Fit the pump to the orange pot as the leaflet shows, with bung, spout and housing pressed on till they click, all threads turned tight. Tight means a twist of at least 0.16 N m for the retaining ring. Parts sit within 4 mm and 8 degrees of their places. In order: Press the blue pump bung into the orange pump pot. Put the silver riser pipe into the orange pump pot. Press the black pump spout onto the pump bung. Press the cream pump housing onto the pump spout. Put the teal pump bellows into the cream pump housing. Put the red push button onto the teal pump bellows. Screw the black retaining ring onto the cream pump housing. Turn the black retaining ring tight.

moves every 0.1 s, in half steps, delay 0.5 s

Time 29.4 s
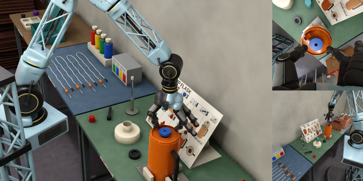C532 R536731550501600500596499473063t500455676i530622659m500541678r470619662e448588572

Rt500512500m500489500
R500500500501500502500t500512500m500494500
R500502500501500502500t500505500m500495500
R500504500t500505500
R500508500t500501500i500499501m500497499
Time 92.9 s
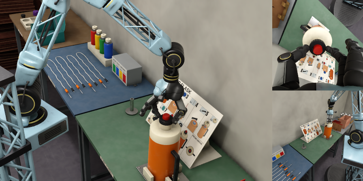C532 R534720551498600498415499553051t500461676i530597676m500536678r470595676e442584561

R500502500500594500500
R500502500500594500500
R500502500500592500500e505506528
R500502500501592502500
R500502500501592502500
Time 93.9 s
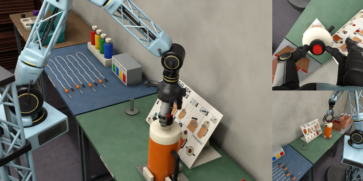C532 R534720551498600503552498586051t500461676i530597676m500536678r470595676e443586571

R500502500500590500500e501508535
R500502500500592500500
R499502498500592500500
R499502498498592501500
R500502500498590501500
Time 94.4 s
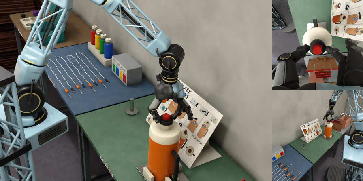C532 R534720551501600503599499517051t500461676i530597676m500536678r470595676e443586577

R498502501500590500500e503518549
R497502499500592500500
R498502501500594500500
R500502500498596501500
R499502498498596501500
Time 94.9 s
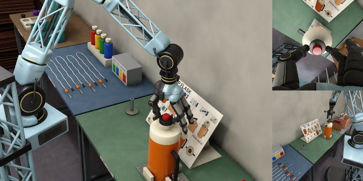C532 R535720551503600501577499436051t500461676i530597676m500536678r470595676e443589587

R500502500500596500500
R498502501500596500500e517542566
R498502501500594500500
R501502502500594500500
R499502498500596500500
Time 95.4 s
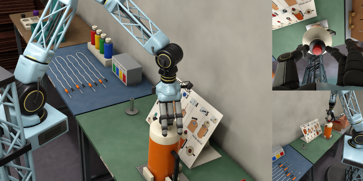C532 R534720551503600499498499400051t500461676i530597676m500536678r470595676e444596602

R500502500500594500500e523560560
R500502500501592502500
R500502500501592502500
R500502500500592500500
R500502500500588500500
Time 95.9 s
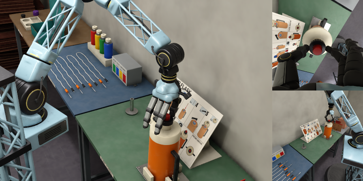C532 R534721551501600498420500440051t500461676i530597676m500536678r470595676e449608619

R500502500500582500500e523554533
R500502500501570502500
R500502500501552502500
R499502498500534500500
R500502500500516500500
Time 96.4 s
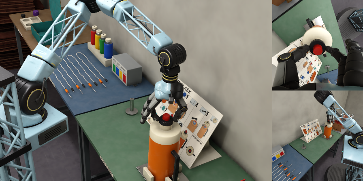C532 R534721551499600498402499522051t500461676i530597676m500536678r470595676e455623631

hold
hold
hold
R500500500t500509499m500485497
Rt500502500m500496500
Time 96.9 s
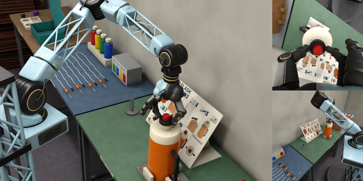C532 R534721551498600499421499561051t500461676i530597676m500536678r470595676e458630635

R500500500t500499500m500501500
R500500500500498500500
R500502500500484500500t500499500
R500506500500466500500m500501500
R499506498500444500500t500496500m500503500e489474487
R499504498500428500500t500492500i500511494m500508500r500512494
R500504500500418500500t500490500i500516490m500509500r500519489
R500504500500412500500t500495500i500516490m500506500r500519488
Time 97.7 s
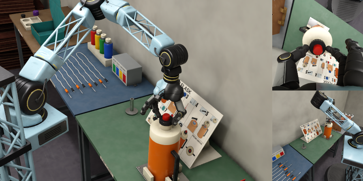C532 R534721551497600499418499557055t500459676i530597676m500538678r470595676e458629635

R500502500500408500500i500515489m500502500r500516489e478448463
R500500500499408498500i500513490r500512491
R500498500499408498500r500508493
R500498500500406500500i500505496e480450450
R500500500500406500500i500502498r500503498
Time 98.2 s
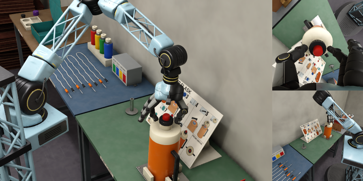C532 R534722551498600498400498501071t500452676i530609669m500546678r470608669e454619627

R498500501500406500500i500501499
R497498499500406500500
R500500500500408500500e488462443
R500500500500408500500
R500500500500406500500
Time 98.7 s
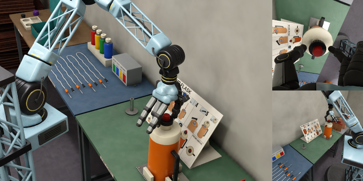C532 R535722551501600497436499423073t500451676i530624658m500547678r470623658e448605614

R499498498502406499500
R500500500502408499500e494478449
R501500502500408500500
R501500502500406500500
R499498498500406500500
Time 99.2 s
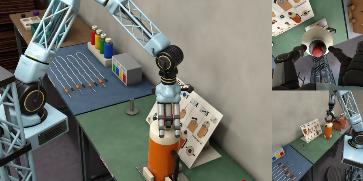C532 R534723551503600499519499402073t500451676i530624657m500547678r470625657e445594598

R499498498500408500500
R498500501500410500500
R500500500500412500500
R499500498501412502500
R500500500503412501500e505498475
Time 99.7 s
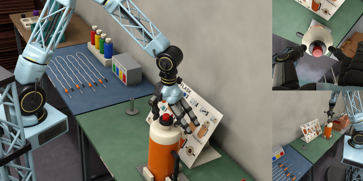C532 R535722551502600502588499453073t500451676i530624657m500547678r470625657e444589584

R500500500502412499500
R500500500500410500500
R500500500500408500500
R500500500500406500500
R500500500500406500500
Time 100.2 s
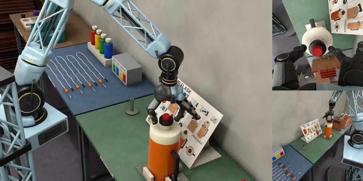C532 R534722551500600503590499544073t500451676i530624657m500547678r470625657e444587575

R500500500500408500500
R501500502500408500500
R500500500500406500500
R500500500500406500500e500498485
R500500500503408501500
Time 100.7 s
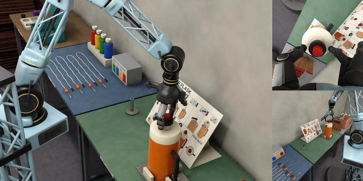C532 R534722551498600502532499595073t500451676i530624657m500547678r470625657e444586568

R500500500501416502500
R499500498500428500500
R499500503500446500500
R498500501500464500500
hold
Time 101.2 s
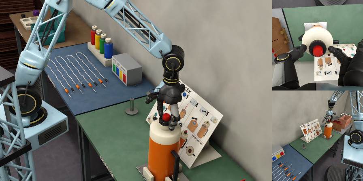C532 R535722551497600499447499585073t500451676i530624657m500547678r470625657e444585563

R500500500500496500500
hold
hold
R502498499t500502500m500498500
Rt500506500m500494500
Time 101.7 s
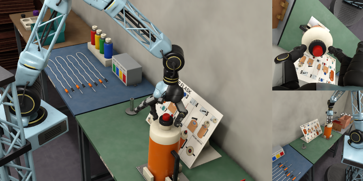C532 R534723551497600498411499546073t500451676i530624657m500547678r470625657e443585560

Rt500509500m500491500
Rt500511500m500489500
Rt500501500m500498500
Rt500504499i500498502m500494498r500499501
Rt500508498i500493506m500486497r500495504
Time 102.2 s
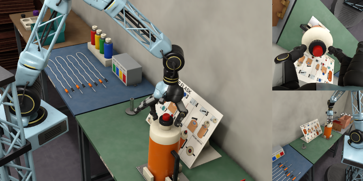C532 R535722551497600498411499546071t500452676i530624657m500546678r470625657e444585560

Rt500514497m500479495r500492507
R500500500500504500500i500492506r500493506
R499500498500518500500t500514497i500492506m500478495r500492506
R501500497500534500500i500492506r500491506
R502500499500554500500i500492505r500493505
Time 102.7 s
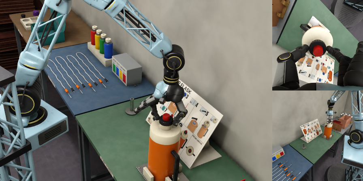C532 R535722551497600498411499546056t500459676i530624658m500538678r470624657e444585560

R500500500500572500500i500492505r500492505
R500500500500584500500i500492505r500492505
R500500500500590500500i500492505
R500500500500592500500i500493504r500495503e500502527
R500500500498592501500
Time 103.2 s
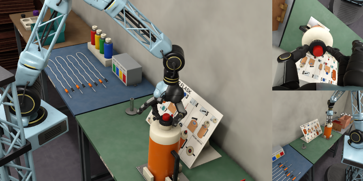C532 R535722551497600499425498566053t500461675i530610668m500537678r470611668e444585561

R500500500498594501500
R500500500500594500500
R500500500499592498500
R500500500498592501500
R500500500498592501500
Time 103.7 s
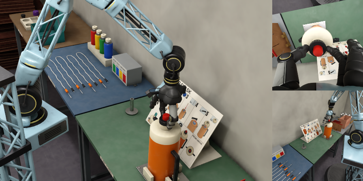C532 R535723551497600501491498600053t500461676i530600675m500537678r470602673e445586567

R500500500500594500500
R498500501500594500500e498506534
R500500500498592501500
R501500502498592501500
R500500500500594500500
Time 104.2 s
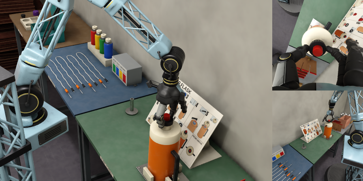C532 R535723551499600503571499570053t500461676i530599675m500537678r470601674e444587573

R500500500500594500500
R501500502500592500500
R500500500500592500500e504516547
R500500500500592500500
R501500502500592500500
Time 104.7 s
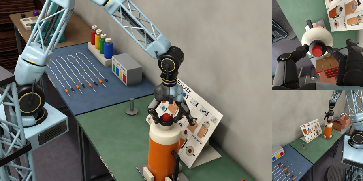C532 R535723551502600503598499481053t500461676i530599675m500537678r470601674e444588582

R502500499500594500500
R503500501501594502500
R501500502501594502500e512536565
R500500500500596500500
R502500499498596501500
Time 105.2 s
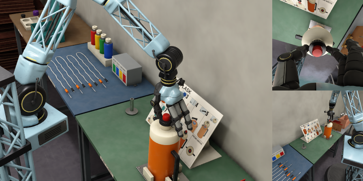C532 R535723551503600501556499417053t500461676i530599675m500537678r470601674e444592594

R502500499500594500500
R502500499500588500500
R500500500500580500500e518546551
R500500500500568500500
R500500500500558500500
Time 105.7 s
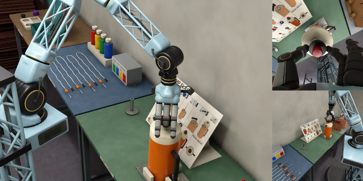C532 R534723551502600498469499405053t500461676i530599675m500537678r470601674e448602611

R499500498500546500500
R501500497500536500500
R502500499500532500500
R502498499500530500500
R500500500500530500500
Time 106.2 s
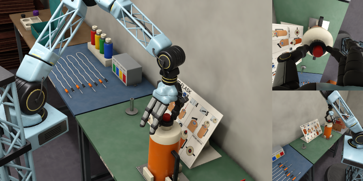C532 R535723551500600497413499451053t500461676i530598675m500537678r470601674e452613623

R499500498502530499500
R499500498502532499500e509522516
R502500499500532500500
R502498499498532501500
R499500498500532500500
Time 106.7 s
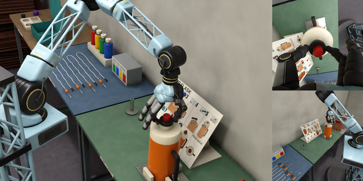C532 R535723551499600497401498483053t500461676i530598675m500537678r470601674e454618627

R500500500499532498500
R500500500499530498500
R500500500500524500500
R502498499500516500500
R500500500500496500500
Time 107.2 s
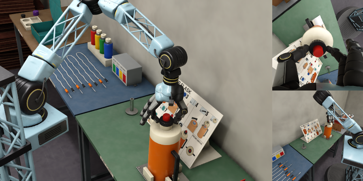C532 R535723551498600497401498513053t500461676i530598675m500537678r470601674e456624631

hold
hold
hold
R500500500
Rt500509498i500499500m500484496r500499500
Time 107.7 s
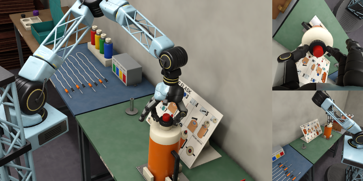C532 R535723551498600498405498530052t500461676i530598675m500537678r470601674e457626632

R500498500t500503499i500499500m500495499r500499500
Rt500499500i500501500m500501500r500501500
R500498500i500501500r500501500
R500494500t500499500
R500484500t500499500m500501500
R500472500t500497500m500503500
R500456500t500493500i500510494m500507500r500509494
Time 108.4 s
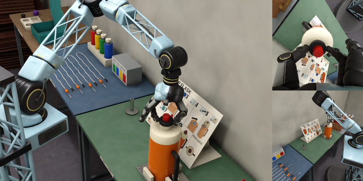C532 R535723551498600498404498529055t500460675i530598675m500538678r470600674e457626632

R500442500t500490500i500517489m500510500r500513492
R498434501t500488500i500519487m500511500r500514491e482480495
R500434500t500489500i500514490m500510500r500512491e484482495
R500448500i500510492m500507500e487484494
R500462500i500506495r500505496e490488495
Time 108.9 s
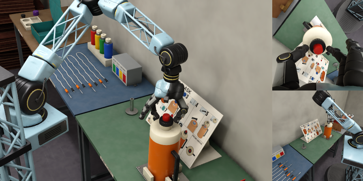C532 R535717551498600498404499529062t500457676i530600674m500542678r470602673e455623631

R500476500i500504496r500505496e495492497
R500486500r500505496e497496499
Rr500505495
Rr500504496
R500500500r500504496
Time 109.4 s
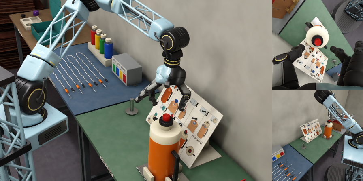C532 R535702551498600498404499529088t500444676i530622659m500555678r470617664e451618630

Rr500503497
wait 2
Rr500503497
Rr500503497
Rr500503497
Rr500507494
hold
Rr500508493
Rr500503497
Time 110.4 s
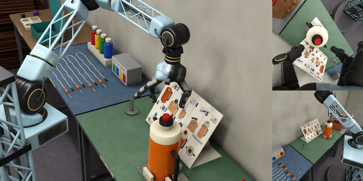C532 R535700551498600498404499529089t500443676i530624657m500555678r470618663e451618630

hold
hold
hold
hold
hold
hold
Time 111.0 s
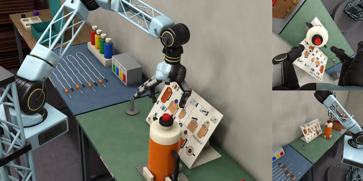C532 R535700551498600498404499529089t500443676i530624657m500555678r470625657e451618630

hold
hold
hold
hold
hold
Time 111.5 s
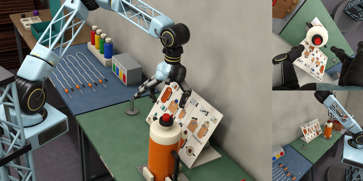C532 R535700551498600498404499529089t500443676i530624657m500555678r470625657e451618630

done
